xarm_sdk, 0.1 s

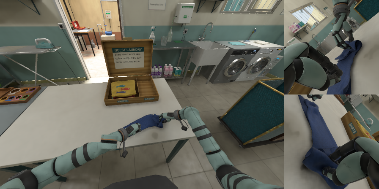R 460 -217 822, 11 19 -98, 50 84 22, 2, tips 14 36 102, 18 51 106, 2 50 105. L 405 -45 854, 29 -41 -87, -49 71 -50, 0, tips 11 -36 103, 19 -41 105, 4 -42 105. Base. Head -9 37. Camera 125 -14 1410, 73 -12 -68, -15 -99 1
right.set_servo_cartesian([460.3, -217.2, 821.6, 167.5, -0.1, 149.4])
right.set_gripper_position(18)
right.move_thumb(14.2, 36.3, 102.0)
right.move_index(17.9, 51.4, 105.8)
right.move_middle(1.5, 49.8, 104.5)
left.set_servo_cartesian([404.8, -45.3, 853.7, -150.0, 0.1, -145.2])
left.set_gripper_position(0)
left.move_thumb(11.1, -35.6, 103.0)
left.move_index(19.4, -40.6, 105.1)
left.move_middle(3.6, -42.1, 105.0)
base.move(0.0, 0.0, 0.0)
head.move(-8.7, 37.3)

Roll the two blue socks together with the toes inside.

right.set_servo_cartesian([462.7, -213.8, 829.0, 175.6, -0.3, 150.2])
right.set_gripper_position(0)
right.move_thumb(19.2, 68.7, 80.5)
right.move_index(15.9, 23.2, 90.0)
right.move_middle(3.8, 36.6, 97.7)
left.set_servo_cartesian([404.9, -45.2, 853.7, -150.0, 0.1, -145.2])
left.move_thumb(11.6, -38.4, 102.8)
left.move_index(19.4, -40.9, 105.1)
left.move_middle(3.8, -41.5, 104.2)
base.move(-0.1, 0.0, 0.0)
